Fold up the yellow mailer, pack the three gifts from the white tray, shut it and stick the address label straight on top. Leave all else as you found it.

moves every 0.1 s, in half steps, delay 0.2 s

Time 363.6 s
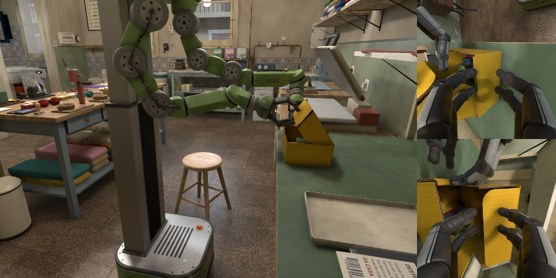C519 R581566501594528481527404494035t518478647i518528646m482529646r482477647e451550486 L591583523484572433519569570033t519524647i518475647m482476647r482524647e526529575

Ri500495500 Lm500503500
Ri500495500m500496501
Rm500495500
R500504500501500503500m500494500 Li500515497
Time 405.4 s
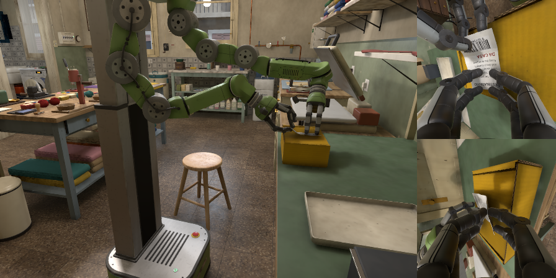C519 R574571487581556484445583511000t518495645i518510646m482521646r482479646e450552477 L595575486475579444532561573013t519514646i518485646m482486647r482514646e538511545

Rt501501501 L486496452t500499500r500500499
Rt503502501 L491498453
Rt503501501 L494506469t500499500
Rt503500500 L496512488
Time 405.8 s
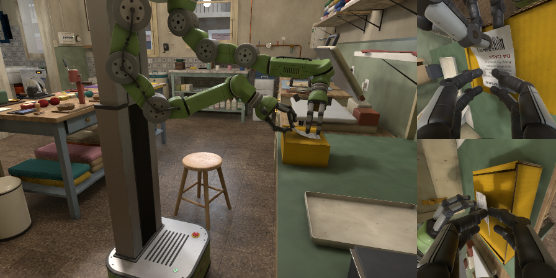C519 R574571487581556484445583511000t517496645i518510646m482521646r482479646e450552477 L593573480475579444532561573015t519516647i518485646m482486647r482515647e538509541

L496518499
L495516504
Rt497501498 L496510502r500500501
L494506501
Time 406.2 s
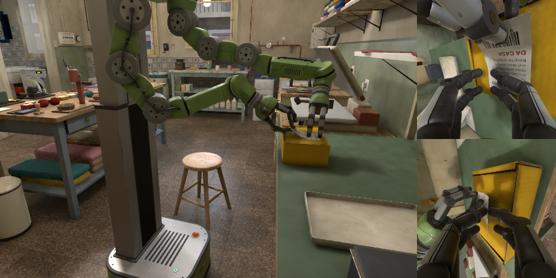C519 R574571487581556484445583512000t521495646i518510646m482521646r482479646e450552477 L593576476475579444532561572011t519512646i518485646m482486647r482513645e539509539

Rt497500498 L494492501t500505502r500503502
Rt497500499 L495478504t500506502r500504502
Rt498500500 L498478518
Rt500501501 L499490531t500501500r500501500
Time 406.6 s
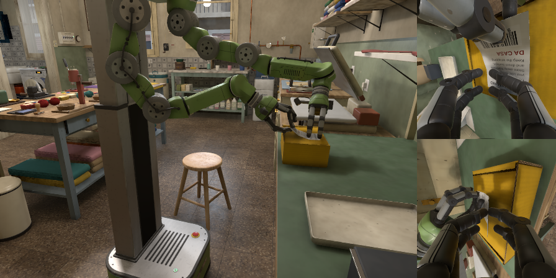C519 R574571487581556484445583511000t518495644i518510646m482521646r482479646e450552477 L593576476475579444532561573011t519512646i518485646m482486647r482513646e539509539

Rt503502501 L497506527t500499499
Rt503503501 L497514512r500499499
Rt503503500 L496522502t500499500
Rt503502500 L497522501t500500501
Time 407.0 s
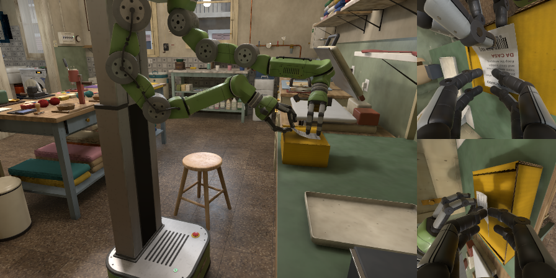C519 R574571487581556484445583511000t518495645i518509645m482521646r482479646e450552477 L593575480475579444532561573014t519515646i518485646m482486647r482515647e538510542

Rt502500499 L496518499
Rt500499499 Lt500504502r500504502
Rt498498498 Lt499506503r500507503
Rt497497498 Lt499508503r500508503
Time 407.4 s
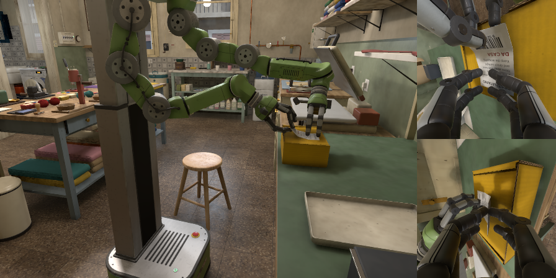C519 R574571487581556484445583511000t521496646i518511646m482521646r482479646e450552477 L594577481476579444532561573008t519510645i518485646m482486647r482509645e538510542

Rt498500499 Lt499509503r500509503
Rt499501501 Lt500510503r500510503
Rt500488503i500508501m500497500r500503500 Lt500510504r500510503
Rt500484502i500514500m500500501r500499500 Lt500511504r500511503
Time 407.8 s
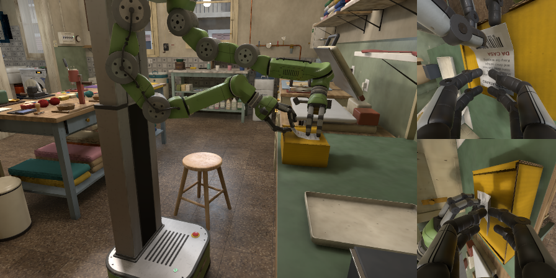C519 R574571487581556484445583511000t518494644i518510646m482521646r482479646e450552477 L594577481476579444532561573009t518510645i518485646m482486647r482510645e538510542

R500498500i500514500m500501500r500499500 Lt500511504r500512503
R501498498i500510499m500501500r500499500 Lt500511504
R498498499 Lt500512504r500513503
R484496502
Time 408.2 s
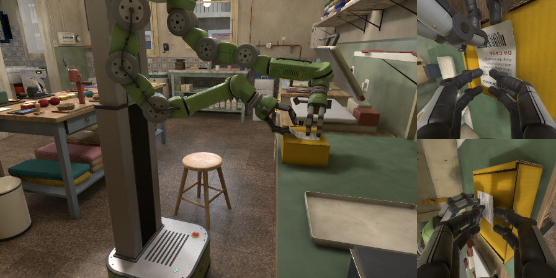C519 R574571487581556484445583511026t518480646i518522647m482521647r482479647e451552477 L594576480476579444532561573011t518512646i518485646m482486647r482511646e538510541

R471494504i500501500 Lt500512504r500513504
R461492505i500497500 L492514502t499513504r500514504
R458492508i500495500 Lt499514504
R473498504 Lr500514504
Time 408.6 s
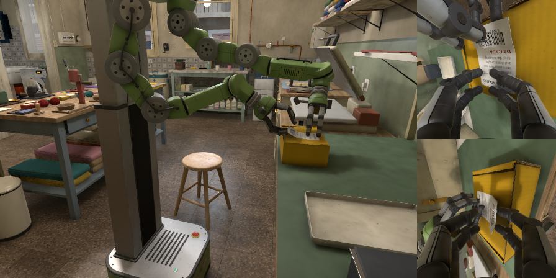C519 R572571487581556484445583511032t518479646i518527646m482524649r482479647e449552477 L594576480475579444532561572011t519512646i518485646m482486647r482512645e539510541

Ri500497500 Lr500514504
Lt500513503
R502502501 Lr500514504
R499500502 Lt500516503i500497500m500497500r500517504
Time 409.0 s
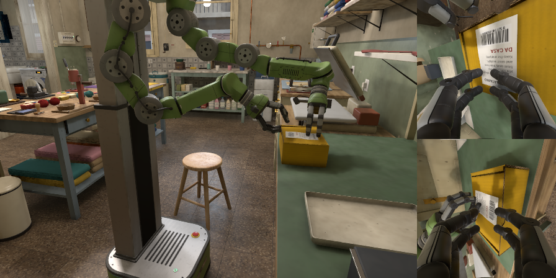C519 R567570488581556484445583511028t518479646i518522646m482521647r482479647e444552476 L594576480476579444532561572013t518514646i518485646m482486647r482514646e539510541

R488494504499502502500 Lt500516503r500518504
R477486506498504503500 L493516503t500517503i500498500
R470482509496506502500 L493506503r500518504
R469482506499508502500 L495494504t500516504r500518504
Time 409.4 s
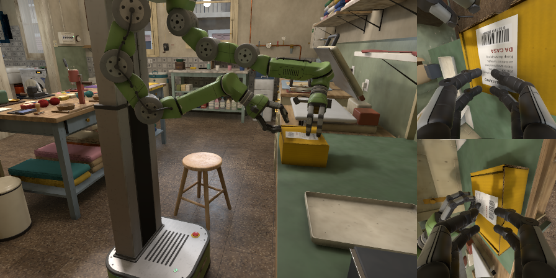C519 R565569489581556483445583512027t518479646i518522646m482521647r482479647e443552476 L594576480476579444532561572017t518516646i518483646m482484647r482515646e538510541

R474482488511512502500 L494484506r500517503
R479480470525518502500 L494478506503500499500t500506502i500501500m500501500r500505501
R482478459532520502500 L493482503512496496500t500492498i500506498m500507498r500488497
R481478456533522501500 L492488497526492491500t500482494i500513495m500513495r500475492
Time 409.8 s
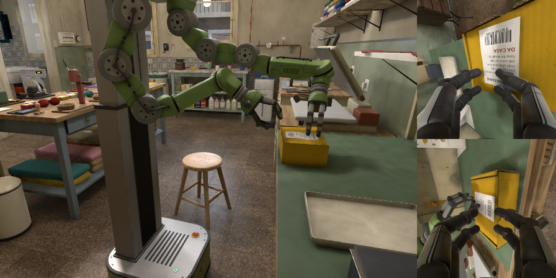C519 R560566488579558480445581519027t518479646i518522646m482521647r482479647e441551475 L593573480475579444532561573029t518527649i518483646m482483647r482527649e537510542

R481478456533522501500 L489496495532490488500t500479492i500519491m500519491r500471488
R482480455533522501500e495498497 L489498495535488487500t500499500i500494502m500494502r500502500
R482480455535520502500e498500499 L491498496535488487500
R483480457535522502500 L492500497535488487500i500487505
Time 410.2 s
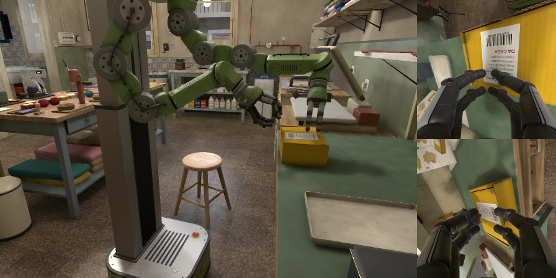C519 R556562479576563483449573546027t518479646i518522646m482521647r482479647e438550474 L593572480484589458531545584000t518510643i518496641m482494642r482506642e532510538

R483478457533522501500 L492500497535488487500
R483480457532522502500 L491500499535488487500
R481480456532520502500 L492498497535488487500
R481478456533520501500 L492502497532490488500
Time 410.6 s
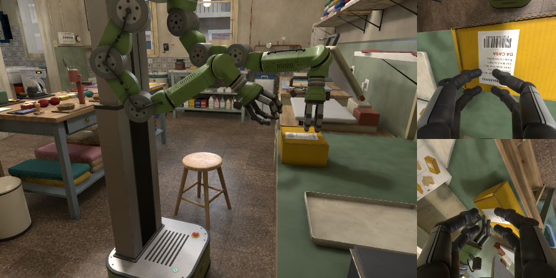C519 R553558470573567488458559569027t518478646i518522646m482521647r482479647e437549474 L592572480495598480526521594018t518517646i518483646m482483647r482517646e528509531

R481478456533522501500 L494510498520494492500
R484482458533522501500 L494520501
R489488469532522502500 L498522503
R493494478532522502500 L499520504
